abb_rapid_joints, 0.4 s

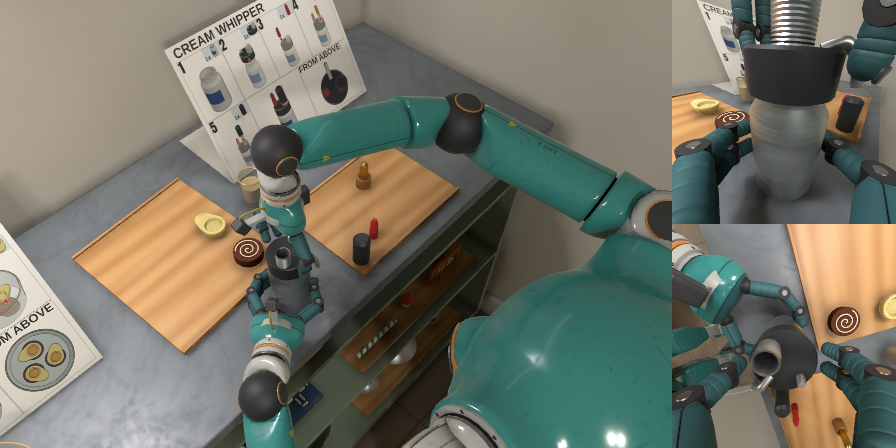R joints 120 17 -67 66 -85 100 -97, 477 121 140, 1 0 -100, 99 -12 1, 80, tips 0 -49 145, 12 48 147, -12 48 146. L joints 17 34 -1 130 -114 44 -113, 476 127 55, 65 -73 -19, -75 -67 0, 65, tips 0 44 145, 12 -38 147, -12 -38 146. Torso joints 433. Base. Camera -25 463 963, 47 -42 -78, -67 -74 -1
T_ROB_R: MoveAbsJ [119.8,17.0,-66.5,66.4,-85.0,99.8,-97.2], vmax, fine, tool0;
T_ROB_R: g_MoveTo 80.5;
T_ROB_R: Set_thumb [0.0,-49.4,145.3];
T_ROB_R: Set_index [11.5,48.3,146.6];
T_ROB_R: Set_middle [-11.5,48.0,146.4];
T_ROB_L: MoveAbsJ [17.5,34.2,-0.9,130.0,-114.3,44.1,-113.5], vmax, fine, tool0;
T_ROB_L: g_MoveTo 64.8;
T_ROB_L: Set_thumb [0.0,44.0,145.2];
T_ROB_L: Set_index [11.5,-38.0,146.7];
T_ROB_L: Set_middle [-11.5,-37.8,146.5];
Set_torso [432.7];
Set_base [0.0,0.0,0.0];

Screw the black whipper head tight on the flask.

T_ROB_R: MoveAbsJ [118.5,17.0,-67.1,67.4,-85.7,98.7,-97.8], vmax, fine, tool0;
T_ROB_R: g_MoveTo 50.1;
T_ROB_R: Set_thumb [0.0,-25.6,142.5];
T_ROB_R: Set_index [11.5,30.3,145.2];
T_ROB_R: Set_middle [-11.5,29.8,145.1];
T_ROB_L: MoveAbsJ [17.4,34.2,-0.8,129.9,-114.2,44.0,-113.6], vmax, fine, tool0;
T_ROB_L: g_MoveTo 50.3;
T_ROB_L: Set_thumb [0.0,15.7,140.0];
T_ROB_L: Set_index [11.5,-16.3,142.4];
T_ROB_L: Set_middle [-11.5,-14.9,141.6];
Set_base [-0.1,-0.1,0.0];
